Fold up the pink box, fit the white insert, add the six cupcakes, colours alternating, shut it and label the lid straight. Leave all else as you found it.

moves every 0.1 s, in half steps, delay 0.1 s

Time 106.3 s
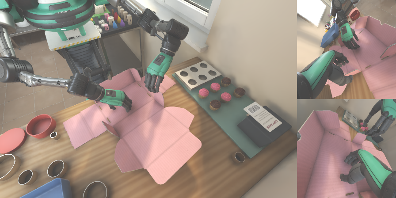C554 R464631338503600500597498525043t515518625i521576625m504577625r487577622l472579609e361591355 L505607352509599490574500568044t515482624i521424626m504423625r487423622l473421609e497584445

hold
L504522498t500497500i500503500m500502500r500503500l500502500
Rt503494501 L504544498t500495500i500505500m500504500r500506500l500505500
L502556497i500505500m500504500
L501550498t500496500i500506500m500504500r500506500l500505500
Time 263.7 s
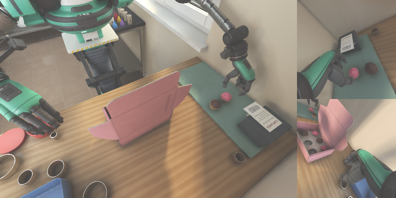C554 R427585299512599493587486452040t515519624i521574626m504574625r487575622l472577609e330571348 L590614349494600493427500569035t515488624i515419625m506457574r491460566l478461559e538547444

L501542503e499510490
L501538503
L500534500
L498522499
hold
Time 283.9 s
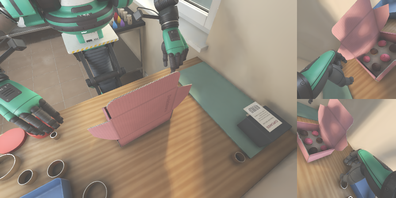C554 R427585298512599493587486452040t515519624i521574626m504574625r487575622l472577609e330571347 L516587353502600492471509595035t515488624i515419626m506456574r490460566l479461560e539535461

L500500500t500501500i500499500m500500501
Lt500506501i501493501m499499512r500501505l500500501
Lt500514501i504484501m498489533r499499524l501502514
Lt501520499i505483499m498459546r497474550l499490538
Lt501517498i505485497m499446536r498440548l493458546
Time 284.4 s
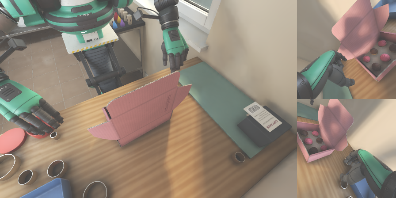C554 R427585298512599493587486452040t515519624i521574626m504574625r487575622l472577609e330571347 L517587353502600492471508595055t515498625i517405627m505451600r489461584l480464570e539535461

Lm500457515r499440527l492438527
Lm500477501r500467505l495451504
Lm500488500r500485498l499475493
Lm500493500r500492498l500490495
R503498499500502500500t500503500i500496500m500498500r500497500l500498500 L501496498t500498500i500507501m500505500r500499499l500501500
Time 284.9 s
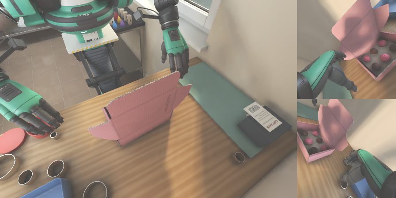C554 R427585299512599493587486452040t515519624i521574626m504574625r487575622l472577609e330571347 L517587353502600492471508595096t515512623i521395624m504395626r488397623l472399604e539535461

R521490496503514502500t500505499i500497499m500499500r500496500l500496500 L502486488502496501500t500493501i500513501m500511499r500509499l500506503
R541482493507526504500t501517496i500490498m500496499 L504472477502490501500t500488501i500515501m500512500r500511500
R553478491510532506500t500501500i500499500m499500500 L505466471503486502500t499485501i500513500m500512500r500511500l500505503
R553478491510532506500t501509498i500494499m500497499 L506466469503488504500t499487500i500513500m500512500r500512500l501509503
R551478492509532505500t499493502i500504501m500499501 L505470471503488504500t500488500i500512500m500512500r500512500
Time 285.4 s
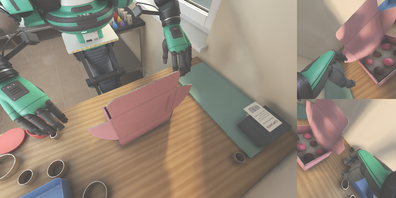C554 R436581297508600498577492436027t515528623i521568625m504572625r487571622l472573609e340573342 L517581348502600494465506593070t515497625i521414625m504411625r488408622l472405607e538533456

R551478492509534505500 L507474472503488502500t500488500i500512500m500512500r500512500l500510501
R551480492509534505500i500504501 L507476472503488502500t500489500i500507500m500512500r500512500l499508499
R551480492509532505500 L507478472502490501500t500490500i500505500m500505500r500511500l499507499
R551480492509532505500 L507482472502490501500t500493500i500504500m500505500r500505500l500508499
R551480492509532505500 L507484472503490502500t501493498i500506499r500503500l500506500
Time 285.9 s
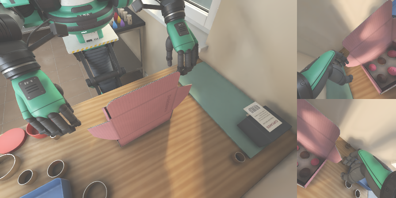C554 R449576295504600505555502416032t515523624i521570626m504571626r487571622l472573609e360570335 L519575341500600497455503589038t515480625i521428625m504427625r488427622l472422609e537529447

R551482492509532505500 L508488473503490502500t500500499i500501500m500502500l500501500
R548482492509530505500 L509490471503490502500t500495499i500503500m500501500l500501500
R545484493508528507500 L509494471503490502500t501484497i500508499m500504499
R541486493506528506500 L508496473503490502500t500501501i501500500m500501500
R535492494507526504500 L506498476502492501500i500496500m500499500e489492471
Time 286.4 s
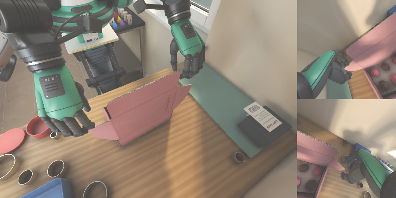C554 R461572293501599514530513405033t515523624i521570626m504571626r487571622l472573609e381563333 L522572333498600500447499585019t516468622i521436625m504431625r488429622l472427609e534527438

R528496495505524503500 L507500479502492501500t499509502i500494501e489490475
R518500496503518502500 L507502479502492501500
R510502499503510502500 L506504481503492502500
R505498498
L500500496
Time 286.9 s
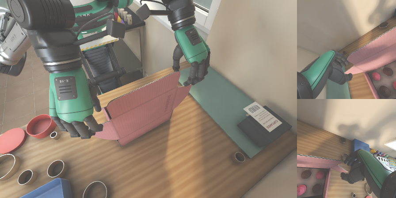C554 R467572292501598518514518403033t515523624i521570626m504571626r487571622l472573609e391559334 L523573328497600503441496581032t515476624i521430626m504429625r488429622l472427609e531525431

hold
hold
hold
hold
R501518503498496499500 L503518499498504499500
R503538504496492500500 L504534497497506496500
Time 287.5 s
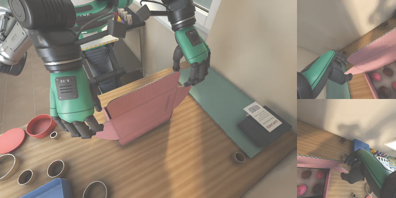C554 R467572292501598518514518403033t515523624i521570626m504571626r487571622l472573609e392559335 L523573328497600503441496581032t515477624i521430626m504429625r488429622l472427609e531525430

R501548503 L504544497499504497500
R501544503 L501542498
R499538502 L500540500
R500530500 L500530500
R498516499 L499518502
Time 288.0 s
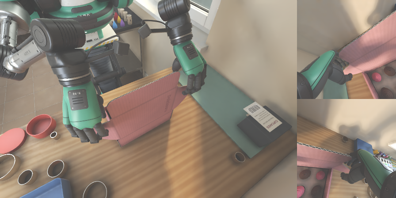C554 R467582293500599516517516403033t515523624i521570626m504571626r487571622l472573609e389565335 L524583327498600502443497582032t515477624i521430626m504429625r488429622l472427609e532529430

R499506502
R499500502
hold
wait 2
Rt500506500i500494500m500494500r500495500l500495500 Lt500494500i500506500m500504500r500505500l500505500
hold
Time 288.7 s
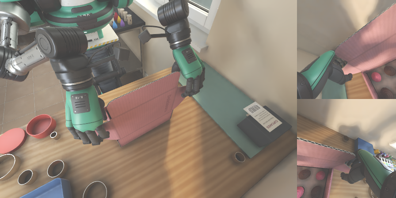C554 R467585293500599516517516403033t515523624i521570626m504571626r487571622l472573609e388566335 L524586327498600502443497582032t515477624i521430626m504429625r488429622l472427609e532530430

Rt500505500i500494500m500494500r500495500l500495500 Lt500494500i500506500m500504500r500505500l500505500
Rt500505500i500494500m500494500r500495500l500494500 Lt500495500i500506500m500504500r500505500l500505500
Ri500494500m500494500r500495500l500494500 Lt500496500i500506500m500504500r500505500l500505500
Rt500504500i500494500m500494500r500495500l501494500 Lt500496500i500506500m500504500r500505500l500505500
Rt500505500i500494500m500494500r500495500l501494500 Lt500496500i500506500m500505500r500505500l500505500
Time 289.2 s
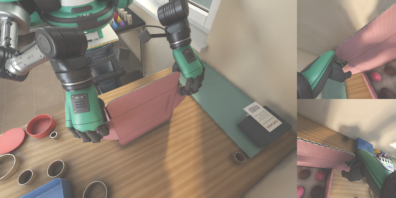C554 R467585293500599516517516403015t515531624i521561626m504561626r487563622l472564609e388566335 L524585327498600502443497582015t515468624i521439626m504436625r488437622l472435609e532530430

Rt500505500i500494500m500494500r500495500l500494500 Lt500496500i500506500m500505500r500505500l500505500
Rt500505500i500493499m500494499r500494500l500495500 Lt500495500i500507499m500505500r500505500l501505500
Rt500505500m500495499r500494500l500495500 Lt500495500m500505500r500505500l501505500
Rt500501499i500498499m500499499r500494500l500495500 Lt500495500i500502500m500505500r500505500l500505500
Rt501509496i500495498m500497498r500493500l500494500 Lt500500499m500505500l500504500
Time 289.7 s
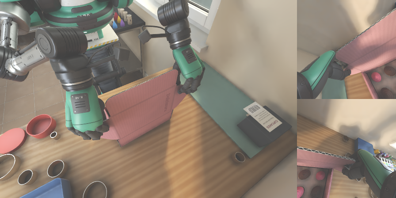C554 R467585293500599516517516403001t515537625i521552626m504553626r487554622l472555610e388566335 L524585327498600502443497582002t515463625i521447626m504443625r488445622l473443609e532530430

Rt502517493i499491496m500496497r501497499 Lt500496499i500502499m499500500r500501499l500504500
Rt503522491i499489496m501495498r501496498 Lt501488496i499506497m500501499r500502499l500504500
Rr501496498 Lt502480493i499510496m500502498r500502499
Rr500497499 Lt502476491i499513495m501505498r500503499
Ri499489495m500496498 Lt502478491m500505498r501504498
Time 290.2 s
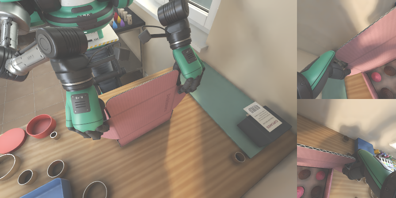C554 R467585293500599516517516403000t515538624i521552626m504552625r487550622l472549610e388566335 L524586327498600502443497582000t515461624i521447626m504446625r487447622l472450609e532530430

Rt502520492r501497498
Rr501496498
hold
Rr500497499
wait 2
R499496502
hold
Li497514494r500503499
Rm500497499r501496498
hold
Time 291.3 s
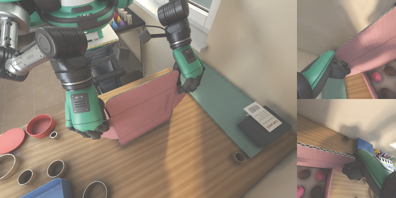C554 R467585293500599516517516403000t515538624i521552625m504552625r487550622l472549610e388566335 L524585327498600502444497582000t515460625i521447626m504447625r488447622l472450609e532530430

R499498502502502501500 L501500503502496501500
R494498506506518497500e503494499 L498500508505478507500e494490490
R491500511512536495500 L493500512508458514500e488488480
R490500513516544493500 L492500514508446518500e488492477
R492502514517546491500 L491502516507444520500e490498481
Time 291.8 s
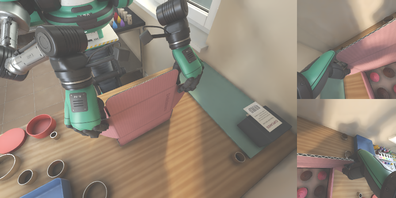C554 R467584294504598520505520402000t515538624i521551625m504552625r487550622l472549610e389566336 L523585328493600504432492573000t515460624i519448626m504447625r487447622l472450609e531529428

R492502514515546490500 L491502516504444521500e493500487
R494500515514546487500 L489502515501444523500e496502491
R494500515513546485500 L489504515498444524500e499504497
R493504517514544483500e488510498 L487506515497444526500e503506502
R495504518510544483500e474500493 L488506514493444528500e506508510
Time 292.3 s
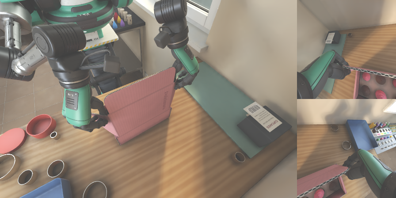C554 R466585298524593527469534411000t516537624i521552625m504552625r487549621l472549610e391569337 L520586332473596497408475531000t515461625i519448626m504447625r487447622l472450609e530529425

R496504516505546482500e471496491 L488508514489446528500e509508517
R497504517503546483500t500521491m500497499r501498499e473498492 L486508513488446521500
R496506519499546486500e476496493 L483508514488444514500
R499506518499546486500e482498495 L482508511485442510500i501513494m501504498r500501500l501501500
R500504516499546486500r500499500e493508501 L482508508484442507500
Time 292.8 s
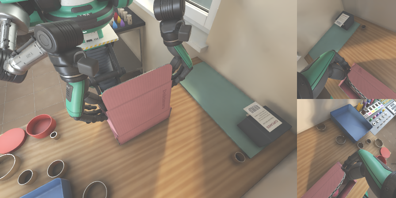C554 R465586302545588515441542431001t516536624i521552625m504552625r488549621l472549609e384568335 L516586334464589472409460488001t515463625i519448626m504446625r487448621l472450609e531530428

R503504515497546485500e501518507 L483508506484444507500
R503506515497542485500e502518508 L485508503483448506500
R498508515494526485500e490518506 L485512506485466503500
R493512517491510488500 L486516513485488498500
R489518519486500488500 L488522516482500495500
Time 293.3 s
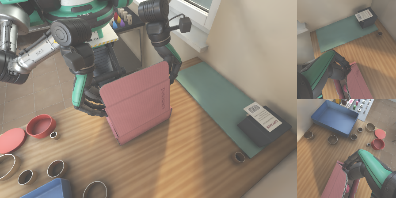C554 R465587306556583493425547454001t516536624i521552625m504553625r487549621l472549609e383571336 L513588336481583448424454455001t516463625i522447626m504446624r487448622l473451609e532530428

R487524520484496488500 L487526518482504492500
R487528520484492488500 L489532519481508489500
R487530518484490488500 L490534517483512490500e515528534
R488530516483490490500 L490536517484512488500e517560530
R488530516482490492500 L490534517484510488500e518582533
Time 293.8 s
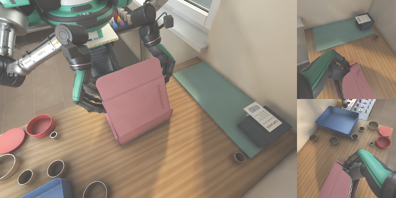C554 R462592311563575482430545444001t514536624i521551625m504553626r487550622l472549609e373578338 L510592342487576436418456464001t514463625i522448625m505445625r487447622l473451609e535533435

R490532517484490491500t502522492r501496498 L493536517484510488500i498512495r501504498e513594535
R491528516485492489500 L494534515483508490500e506590535
R492528514484494488500 L492536514483504490500e499588534
R493532517484496488500 L492538514483502490500e493588533
R494532515484498488500t505523492 L493540512481502489500e490586538
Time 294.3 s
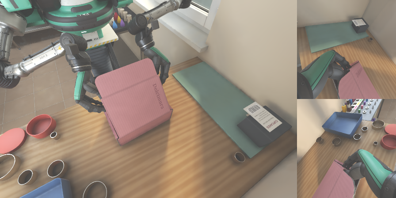C554 R459598315570566473437539433002t512536624i521551625m504553626r487551622l472549609e362582341 L507598346492567426411461475001t513463625i522448625m504445625r487446622l473451609e537554443

R495530513485498489500e470524520 L496538511484504491500t506475491e486578538
R502506501499498497500e497522514 L503512499499502502500e488550518
R510480487515498506500t507523492 L510486487513502510500e493520496
R511478485517498507500 L510484487514502512500e498504492
R505490491510498503500 L506496494
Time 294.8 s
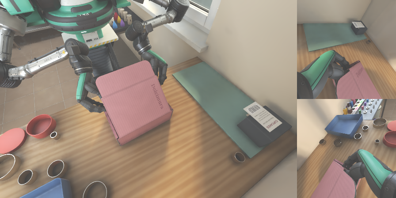C554 R458600317572562468438536430002t512536624i522552625m504553626r488551622l472549610e360587344 L506601347495562422410464477001t514463625i522448625m504445625r488447622l473451609e534570447

hold
hold
R500500500 Lt506475490r500503499
L501500498500500500500
Rt507523491m501495497
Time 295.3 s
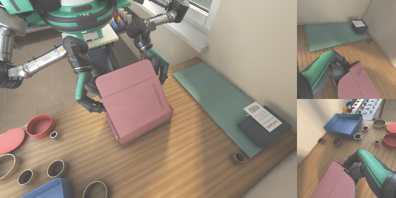C554 R458599316571564470438537431002t513536624i522552625m504553626r488551622l472549609e361586343 L506600347493564423411462476001t514463625i522448625m504445625r487447622l473451609e534570446

hold
hold
hold
L500500500500500500500t507475491i498513495r501504498
Rt508523491r500497498
hold
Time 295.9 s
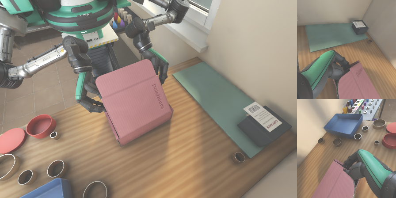C554 R458599316571564470438537431001t513536624i522552625m504553625r488551622l472549610e361586343 L506599347496564423410463475001t514462625i522447626m504445625r487447622l473451609e534570445

hold
Rt505515495i499493497m500497499r501498499 Lt504484495i499509497m500503499r500502499
Rt501504499i500498499m500499500r500499500 Lt501496499i500502499m500501500r500501500
Rt500499500i500501500m500501500r500501500l500501500 Lt500501500i500499500m500499500r500499500l500499500
Rt500499500i500501500m500502500r500502500l500502500 Lt500501500i500498500m500498500r500499500l500498500
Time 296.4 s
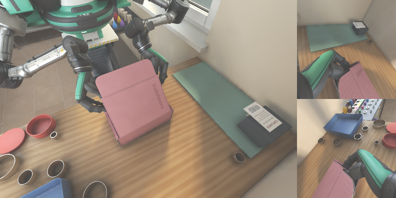C554 R458599316571564471438538431003t514535624i522552625m504553626r487551621l472549609e361586343 L506599347496564423410464474003t514464625i522447626m504445625r487446622l473451609e534570445

Rt500499500i500502500m500503500r500503500l500503500 Lt501501500i500498500m500497500r500498500l500497500
Rt501499500i500503500m500503500r500503500l500503500 Lt501501500i500498500m500497500r500497500l500497500
Rt501494500i500511500m500508500r500509500l500507500 Lt501505499i500491499m500494500r500491500l500492500
Rt501488500i500517500m500513500r500513500l500516500 Lt501511498i499486499m500489500r500486499l499483500
Rt501485500i499518500m500516500r501524500l500521500 Lt500514499i499484499m500485500r500483499l499482500
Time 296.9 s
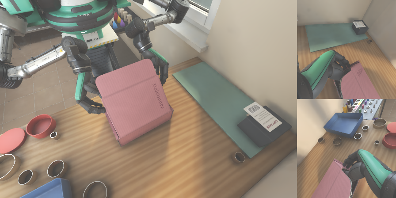C554 R458599316572564472438538431016t514530625i522560625m504561625r487559621l472556609e360586343 L506599347495564423411463475014t515468625i522440625m504439625r487439622l473444609e534570445

Rt501484500i499517500m500517500r500521500l500518501 Lt500516500i499484500m500484500r500484500l500481500
Rt500483500i499516500m500517500r500514500l500521500 Lt500513500i500487500m500486500r500488500l500486500
Rt500482500i500516500m500517500r500515500l500519498 Li500492500m500493500l501491500
Rt500482500i500517500m500517500r500516500l501517495 Lt500503500l500494500
Rt500487500i500513500m500514500r500514500l501510496
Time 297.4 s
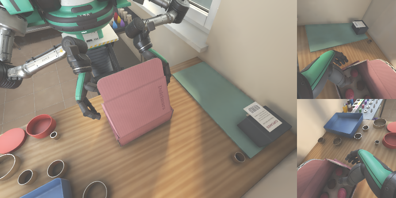C554 R459599316572564472438539431071t515503625i521589626m504588626r487588622l472590609e360586343 L506599347495564423411463475053t515487624i521419625m504419625r487419621l473419609e534570445

Rt500495500r500508500l500507497
Rl499506498
R498496503t500501500 L499498502502502501500
R494486515502502501500 L497492510502506505500
R487478527504506500500 L491486520
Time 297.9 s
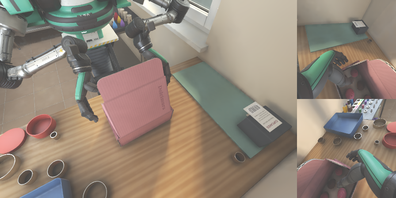C554 R458599317571564472438539431089t515495625i521599625m504599626r487599622l472599605e360586343 L506599347494564424411462476054t515488624i521419625m504419625r487418621l472417609e534570445

R481478538504508500500 L486484529502502505500
R472484533504506500500 L490486534503500504500
R457486508504504500500 L506486533503498504500
R444486485e443484500 L527488534
R444486473502498501500e436476499 L543488533503502499500
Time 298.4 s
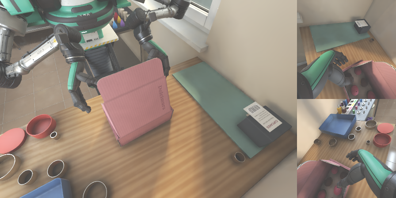C554 R450594322570565471435541436090t515495625i521599625m504599626r487599622l472600605e359586344 L506596355490565425412459476054t515488624i521419625m504419625r487418621l472417609e535567451

R458476472502488505500 L553490528505510496500
R480452478504470514500 L555492512510522490500
R503428483506454522500 L552494497517534482500
R522414489508446527500e528440463 L546496487522542478500
R538410498509442528500e544418454 L542496482523546476500
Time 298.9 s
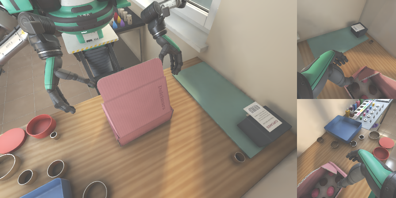C554 R444582317567573490448537423090t515495625i521599625m504599626r487599622l472600605e349578341 L518594359484573434405469490054t515488624i521419625m504419625r487418621l472417609e537560464

R549410511509442528500e553400454 L539496483523546476500
R557416521508442527500e561394461 L539498483523546476500
R566420525508442527500e568390472 L539496483521546475500
R572430527508442530500e578390484 L538498482523546476500
R578436525508444530500e586390498 L538496482523546476500
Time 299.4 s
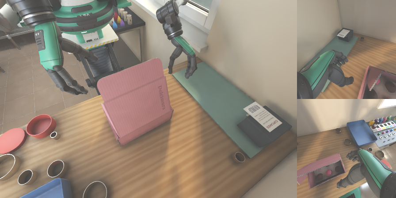C554 R458561323542587527485536408090t515495625i521599625m504599626r487599622l472600605e364553330 L529594355478588458404489526054t515488624i521419625m504419625r487418621l472417609e538557465

R582448521508444527500e594400512 L536498481523548476500
R590462516510444526500e607414526 L534498480520548477500
R594476512510444526500e618436539 L532500479518548476500
R594496509511446525500e625452554 L530504480515550477500
R589514509511450522500e624468565 L524504477513550477500
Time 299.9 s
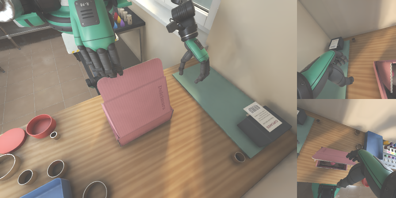C554 R479550329500589546522545413090t515495625i521599625m504599626r487599622l472600605e391529335 L538594350486598484423500564054t515488624i521419625m504419625r487418621l472417609e538556460

R577534513512454520500e619488574 L518508476509548480500
R564546517511460518500e609504579 L514510476507546483500
R537530512506476510500e567502556 L511506472503548486500
R513514505 L507512472501550487500
R498502499 L501514469497550489500
